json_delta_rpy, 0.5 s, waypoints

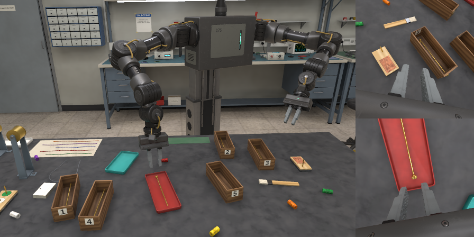R 480 -561 65, 14 -2 -99, -13 -99 0, 26. L 564 54 165, 25 -62 -74, -93 -37 0, 23. Base. Camera 1373 -858 635, -85 38 -37, 41 91 -2

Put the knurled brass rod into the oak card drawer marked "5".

{"right": {"position": {"x": 7.4, "y": -0.9, "z": -47.1}, "rotation": {"roll": -0.2, "pitch": 0.0, "yaw": 0.2}, "grip": 0.00}, "left": {"position": {"x": 0.4, "y": -0.3, "z": -0.2}}}
